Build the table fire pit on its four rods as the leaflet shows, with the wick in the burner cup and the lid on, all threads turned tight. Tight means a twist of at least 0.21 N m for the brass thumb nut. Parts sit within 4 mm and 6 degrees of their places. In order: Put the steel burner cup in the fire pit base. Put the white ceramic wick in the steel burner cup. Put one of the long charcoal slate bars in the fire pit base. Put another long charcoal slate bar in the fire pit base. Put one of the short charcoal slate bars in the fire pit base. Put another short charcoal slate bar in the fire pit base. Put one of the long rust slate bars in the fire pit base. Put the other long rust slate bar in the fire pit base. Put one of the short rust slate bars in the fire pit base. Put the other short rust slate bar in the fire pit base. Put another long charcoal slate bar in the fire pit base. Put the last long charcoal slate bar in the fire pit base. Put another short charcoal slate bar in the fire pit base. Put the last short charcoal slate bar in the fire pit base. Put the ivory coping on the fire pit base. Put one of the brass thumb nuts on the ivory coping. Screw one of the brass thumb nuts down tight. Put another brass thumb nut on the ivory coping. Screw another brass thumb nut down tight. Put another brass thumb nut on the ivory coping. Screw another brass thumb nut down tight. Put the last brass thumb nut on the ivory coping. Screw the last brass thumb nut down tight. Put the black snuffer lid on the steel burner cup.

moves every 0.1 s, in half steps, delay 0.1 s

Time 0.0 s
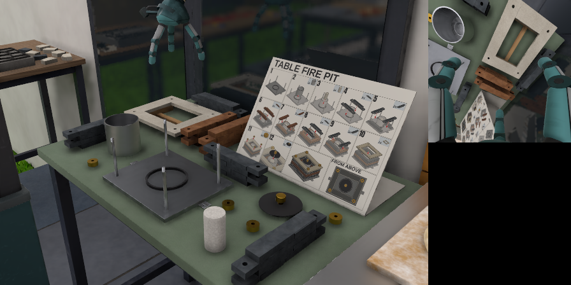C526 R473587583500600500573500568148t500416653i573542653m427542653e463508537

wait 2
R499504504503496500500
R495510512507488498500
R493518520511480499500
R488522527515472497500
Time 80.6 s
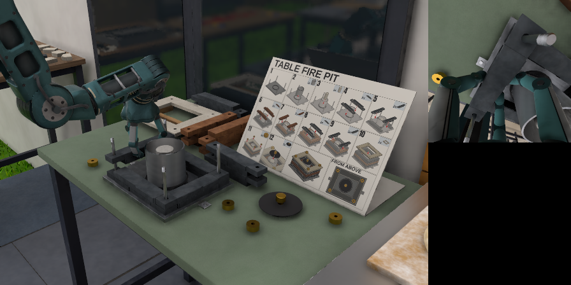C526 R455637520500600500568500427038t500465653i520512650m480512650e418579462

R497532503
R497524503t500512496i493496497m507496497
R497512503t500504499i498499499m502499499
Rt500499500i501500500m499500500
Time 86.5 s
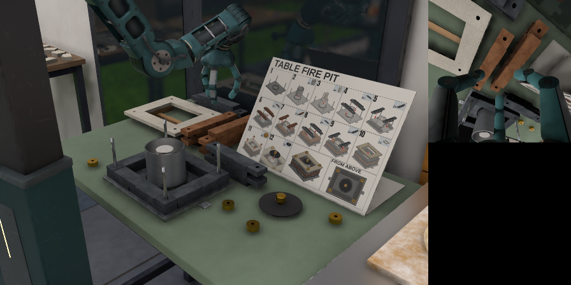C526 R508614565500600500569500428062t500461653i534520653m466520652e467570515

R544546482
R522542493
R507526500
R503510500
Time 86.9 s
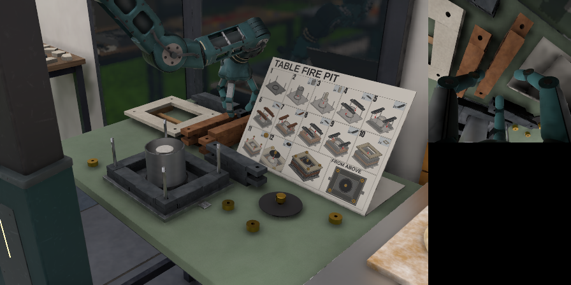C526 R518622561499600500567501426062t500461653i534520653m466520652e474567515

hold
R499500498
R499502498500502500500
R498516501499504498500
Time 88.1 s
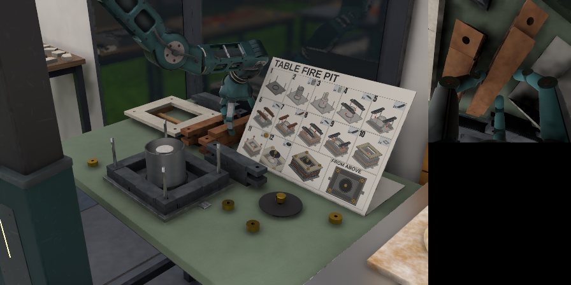C526 R519637562500600500565500424059t500462653i532519653m467519652e475566516

R498506504t500502498i497498498m503498498
Rt500508496i492495496m508495496
R497502502t500514495i487493494m513492494
Ri488493495m512493495
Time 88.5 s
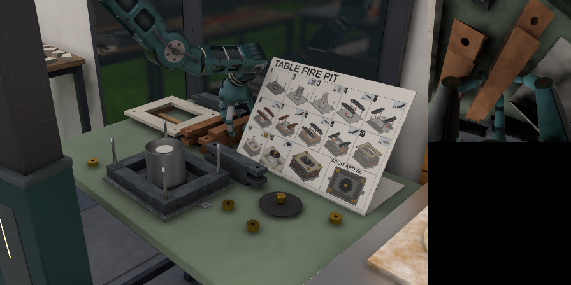C526 R518640562500600500565500424047t500467652i526515652m473516652e475565516

Rt500515495i487492495m513492495
Ri488492496m511493496
Rt500515496i489492496m511493496
Ri489492496m510493497
R498488501i489492495m510493496
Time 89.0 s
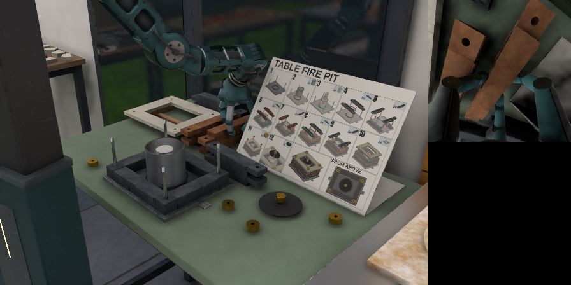C526 R518640562500600500565500424043t500467652i524514651m475514651e475566516

R498468501i489492495m510492496
R497438500502502499500i491492495m508493496
R490410493502504499500i491492496m507493497
R473394478502510499500i492492496m507493497
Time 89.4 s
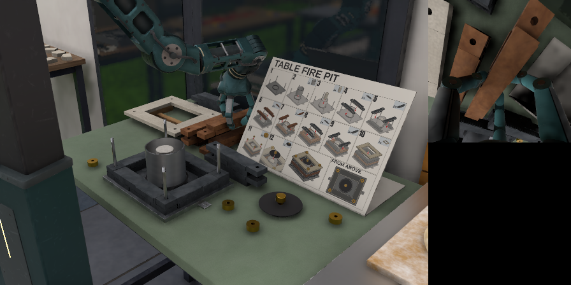C526 R518634563500600500565500424042t500466653i523513651m477513651e473567515

R457398462503514498500i493492496m506492496
R444412449505520494500i493491496m506492496
R436426441508524491500i493491496m506492496
R430438433510526490500i493491496m506491497
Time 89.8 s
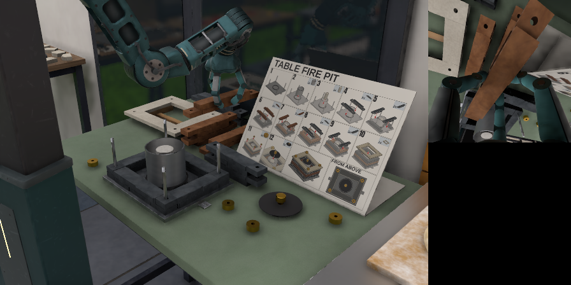C526 R510615556503600502557500418042t500466653i523513651m477513651e463574508

R426446428511530492500i494490496m505491497
R426454425509534496500t500516494i494490496m505491497
R428458424506538498500i494490496m505491497
R436464421504546502500i495490496m505490497
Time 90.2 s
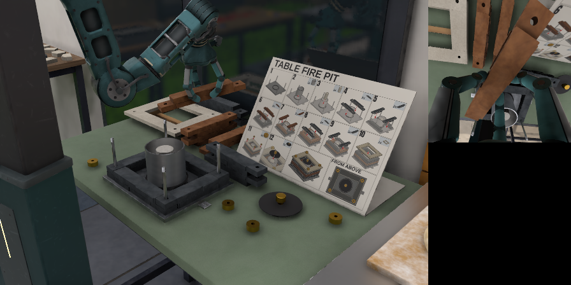C526 R495604542510599508539503408042t500466653i523513651m477514651e445581496

R446470421502554506500i495490496m505490497
R474476429500562510500i495490497m504490497
R511482444497568512500i495490497m504490497
R552494459495568514500i496490497m504490497
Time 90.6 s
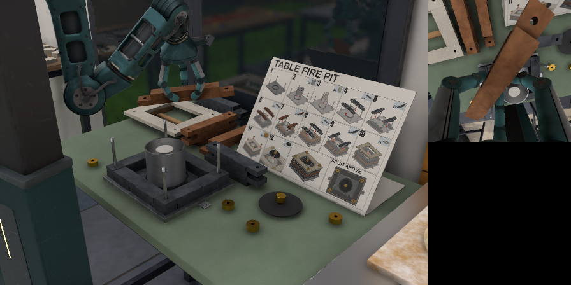C526 R484598524508600505497505400042t500466653i523513651m476514651e430583489

R584508472494564512500i496489496m504490497
R590524477494552509500i496489496m503490497
R576538481498538504500i496489497m503490497
R549546486500524500500i497489497m503490497
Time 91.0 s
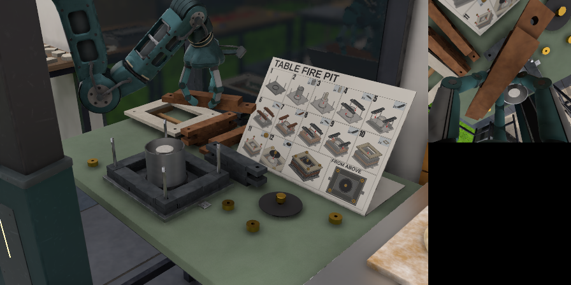C526 R497600519500600500459500409042t500466653i523513651m476514651e439583491

R526544491i497489497m503490497
R509530496499502496500i496489497m503490497
R502514499i496489497m503490497
Ri496489497m503490497
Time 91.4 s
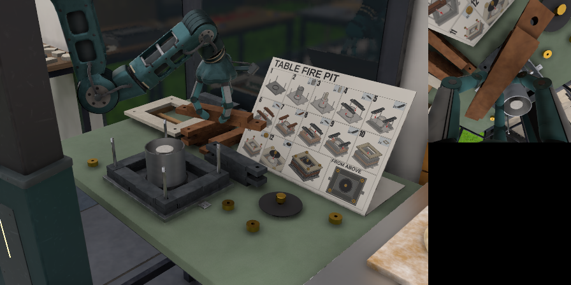C526 R504610516500600500449500414042t500466653i523513651m476514651e438583490

R501496502500500500500i496489497m503490497
Ri496489497m503490497
Rt500517494i496489497m503490497
R497496500502500499500i496489497m502490498 B499500504
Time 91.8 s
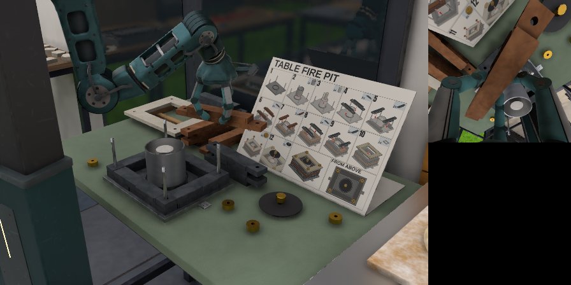C526 R505610516500600499449500414042t500466653i523513651m476514651e438583490

Ri496489497m502490498 B497500516
Ri496489497m503490498 B494500534
R498494501i496489497m503489497 B492500551
Ri496489497m503489497 B489499563
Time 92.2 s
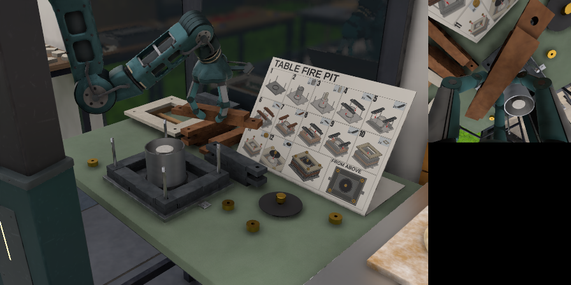C526 R501610520500600500454500411042t500466653i523513651m476514651e436583490

Ri496489497m503489497 B488499569
Ri496489497m503490497 B488499570
Ri496489497m503490497 B489499566
Ri497489497m502490497 B490499557
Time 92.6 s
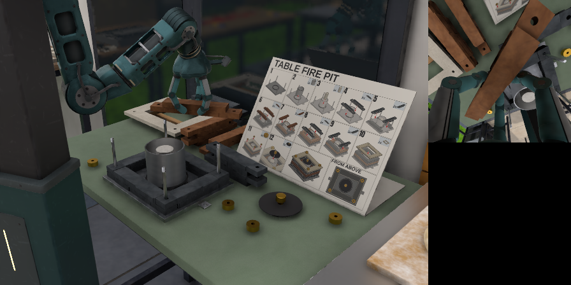C526 R489610530500600500470500404042t500466653i523513651m476514651e430583489

Ri497489497m502490498 B492500544
Ri497489497m502490498 B495500527
Ri496489497m503490498
R502496499i497489498m503489498
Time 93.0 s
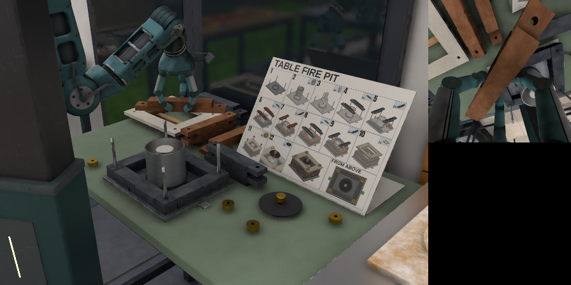C526 R479610536500600500484500401042t500466653i523513651m476514651e426583487

Ri497489498m503489498
Ri496489497m503489497
Ri496489497m503490497
Ri496489497m503490497
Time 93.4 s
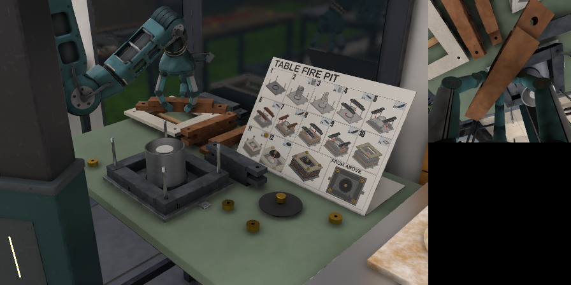C526 R479610536500600500484500401042t500466653i523513651m476514651e426583487

Ri496489497m502490498
Ri496489497m502490498
Ri496489497m502490498
Ri496489497m503490497
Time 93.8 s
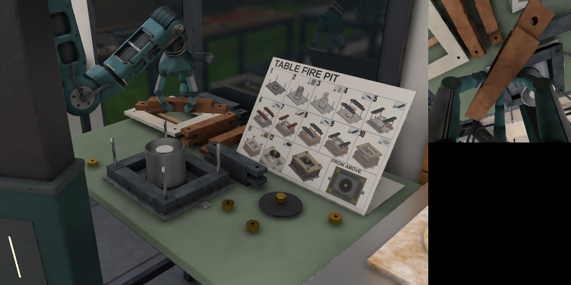C526 R479610536500600500484500401042t500466653i523513651m476514651e426583487

Ri496489497m503489497
R502496485500512500500i496489497m503490497
R507496467500528500500i496489497m502490498
R514498446502548499500i497489497m502490498
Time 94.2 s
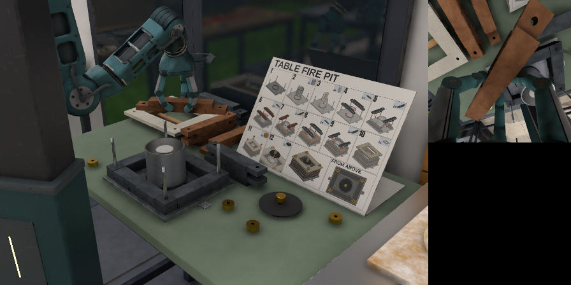C526 R480610534500600500478500402042t500466653i523513651m476514651e426583487

R518498431502562499500i497489497m502490498
R517498427500566500500i497489497m503490497
R510500433500558500500i497489497m503490497
R507508450499544498500i496489497m503490497
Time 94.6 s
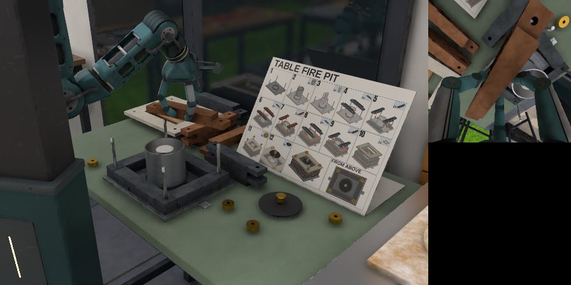C526 R483610521500600501440501420042t500466653i523513651m476514651e419583483

R504516468498530499500i496489497m502490498
R501514483498516499500i496489497m502490498
R498506494500506500500i497489497m502490498
Ri497489497m502490498
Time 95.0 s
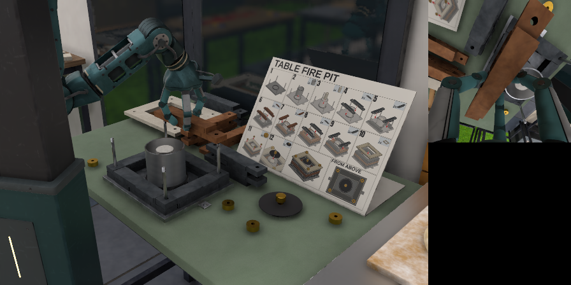C526 R484613514500600500426500433042t500466653i523513651m476514651e414583481

Ri496489497m503490497
Ri496489497m503490497
R502496499i496489497m503490497
R504498501498498499500i496489497m502490498
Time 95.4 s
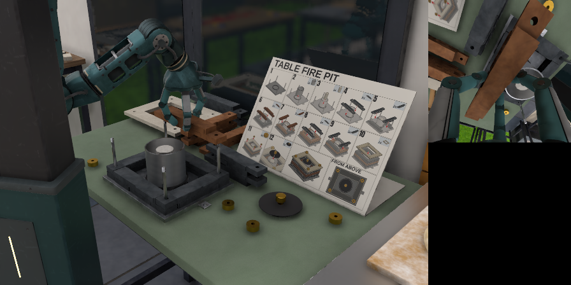C526 R483613515500600500426500433042t500466653i523513651m476514651e414583481

R506500500i497489497m502490498
R504500501500498500500i496489497m502490498
R502502501i496489497m502490498
R500508500i496489497m502490498
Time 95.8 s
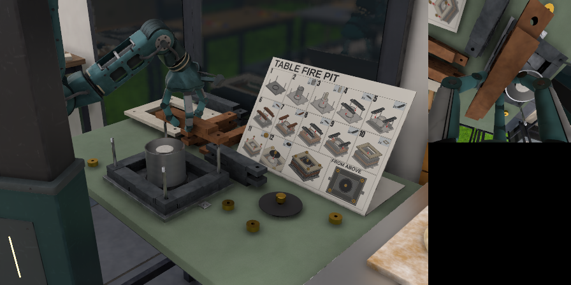C526 R485614515500600500427500432042t500466653i523513651m476514651e415583482

R499512498i497489497m503490497
R498512499i497489497m503490497
R498508501i496489497m503490497
R500502500i496489497m502490498
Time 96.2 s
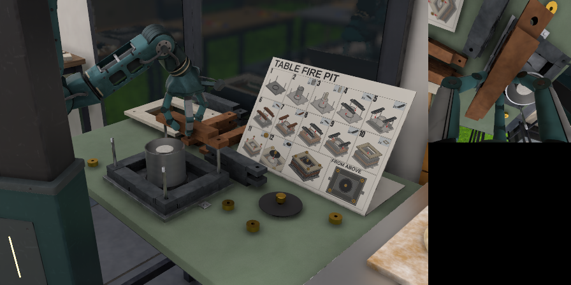C526 R485617515500600500427500432042t500466653i523513651m476514651e414583481

Ri496489497m502490498
Ri496489497m502490498
Ri496489497m502490498
R498498501i496489497m502490498
R498504501i497489497m503490497
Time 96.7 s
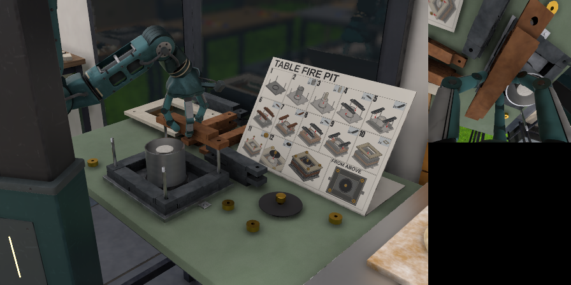C526 R485617515500600500427500432042t500466653i523513651m476514651e414583481

R498508501i497489497m503490497
R498508501i496489497m503490497
R500504500i496489497m502490498
Ri496489497m502490498
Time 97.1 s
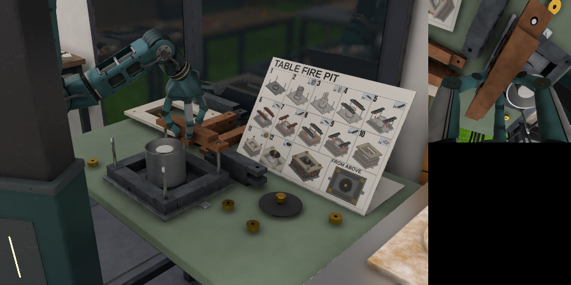C526 R485620515500600500427500432042t500466653i523513651m476514651e413583481

Ri496489497m502490498
Ri496489497m502490498
Ri496489497m502490498
R498512501i497489497m503490497
R500532500i497489497m503490497
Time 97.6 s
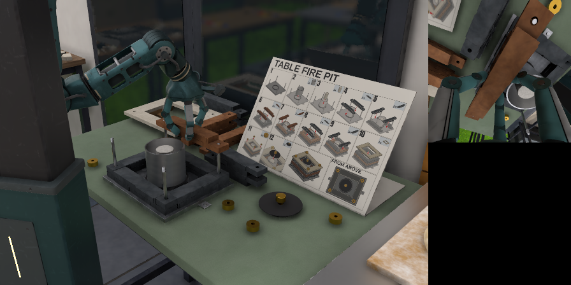C526 R485620515500600500427500432042t500466653i523513651m476514651e413583481

R500548500i496489497m503490497
R502554499i496489497m502490498
R500548500i496489497m502490498
R501536502i496489497m502490498
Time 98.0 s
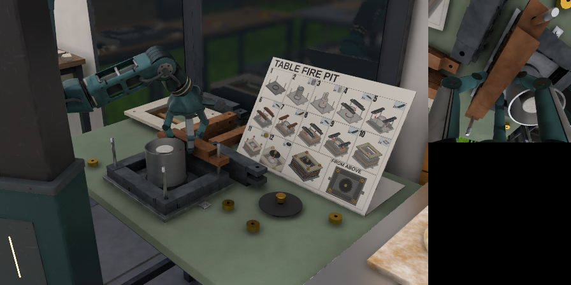C526 R485629515500600499427500432042t500466653i523513651m476514651e411582480

R501524502i497489497m502490498
R502520501t500515495i495493498m504494498
R502512501t500507498i499496499m501496499
R503502503t500499500i501500500m499500500
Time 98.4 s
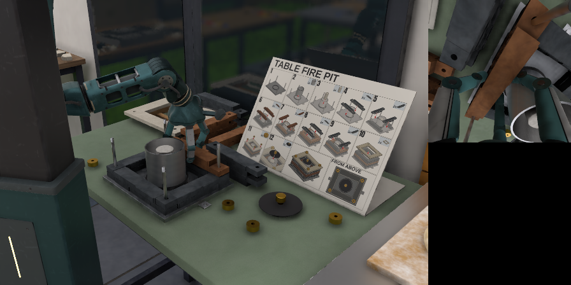C526 R485636515500600500427500432042t500466653i523513651m476514651e410582480

hold
R503498503t500498500i501501500m498501500
R502498501t500498500i502501500m498501500
Rt500496500i504502500m496502500
Rt500496500i509505501m491505501
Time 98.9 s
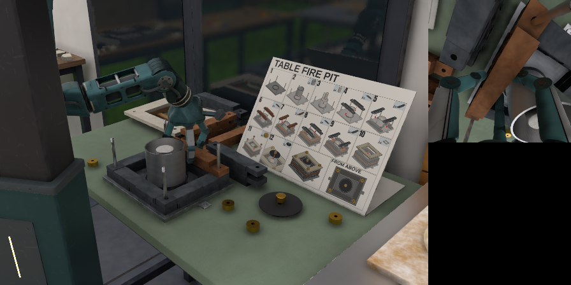C526 R485636515500600500427500432046t500464653i525514652m475515651e410582480

Rt500498500i511506501m490506501
Ri510506501m491505501
R498488501i503502500m497502501
R498466501i499500500m501500500
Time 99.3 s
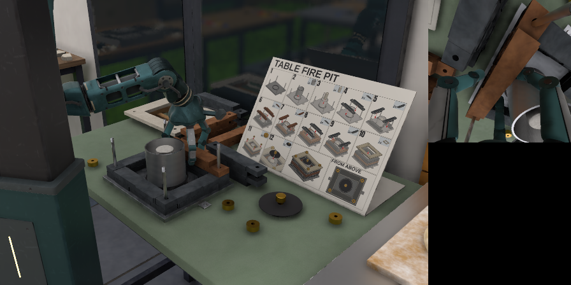C526 R485636515501600500427500432064t500460653i535520653m465520652e410582480

R499438502500496500500
R499412511498492501500
R507410533498482501500t500498500i501501500m499501500
R520430563501468502500
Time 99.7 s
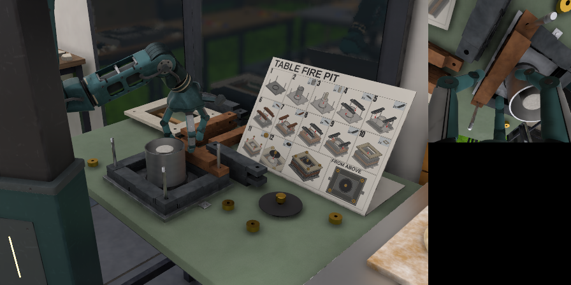C526 R485627516501600500428500431064t500460653i535520653m465520652e412583480

R538460585501462502500
R555486593501466502500
R566502594501472502500
R568510593500478500500
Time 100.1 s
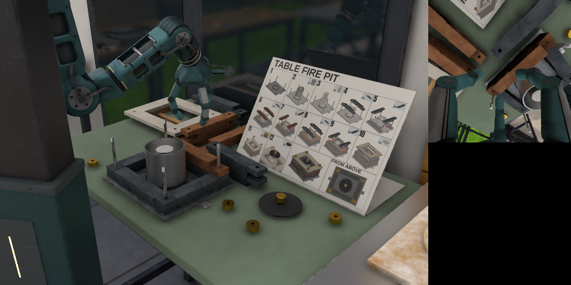C526 R492615532500600499447500415066t500458653i536521653m464521652e429582488

R567516591500480500500
R565524592502482499500
R562536589502484499500
R559550583501486498500
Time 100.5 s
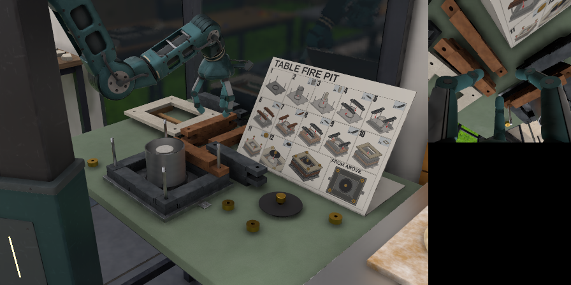C526 R506618551499600499460499408067t500458653i536521653m464521652e446577500

R545558566501490498500
R528562542502494499500
R513550517
R503526503
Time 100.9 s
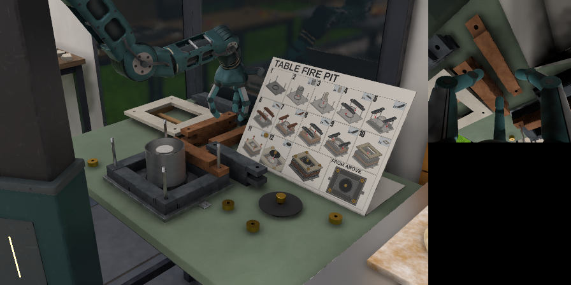C526 R515629565499600498468498405067t500458653i536521653m464521652e457570510

hold
hold
hold
R500516500507500502500t500502500i498499500m502499500
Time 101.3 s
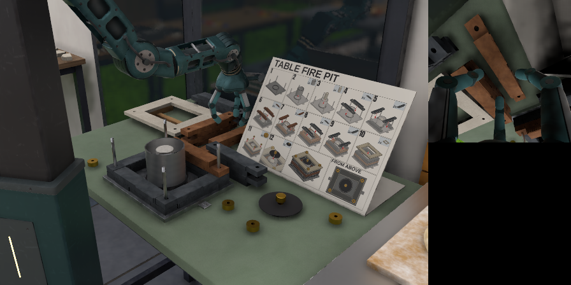C526 R516632565500600499468499405067t500458653i536521653m464521652e457570510

R499532498510500506500t500507498i492496498m507496498
R499542498507500504500t500502500i498499500m502499500
R500542500t500507498i492496498m508496498
R500542500t500498501i502501501m498501501
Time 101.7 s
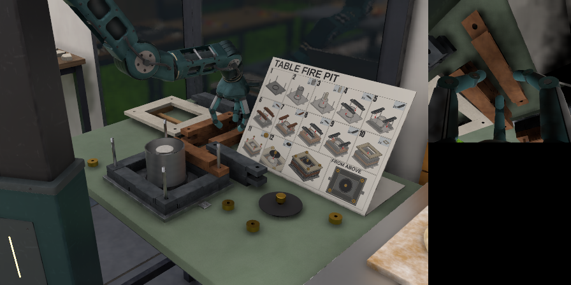C526 R516637565497600504468503405057t500463652i532518652m468518651e458570510

R500538500t500502501i499500501m501500501
R502532499t500506501i496498501m504498501
R503524497t500509500i494496500m506496500
R503514497t500504499i494496499m506497499
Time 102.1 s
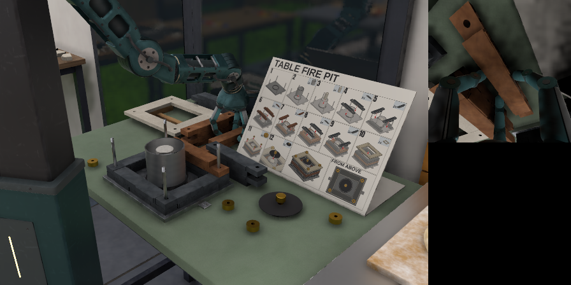C526 R516645565497600504468503405053t500465653i530518653m470518652e460568511

R503506495t500507497i489494496m510494496
R503504495500500500500t500512495i483490493m516491493
R503504495
hold
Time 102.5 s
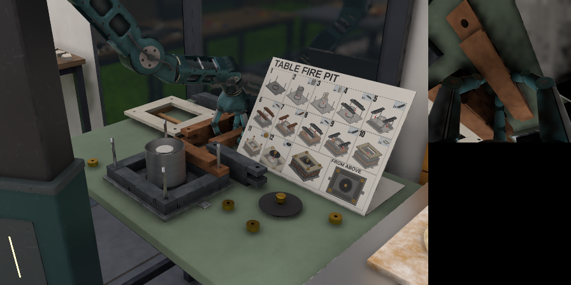C526 R516647565498600504468503405046t500469652i528516652m474515651e461567511

hold
hold
R499480498
R498454499501498502500
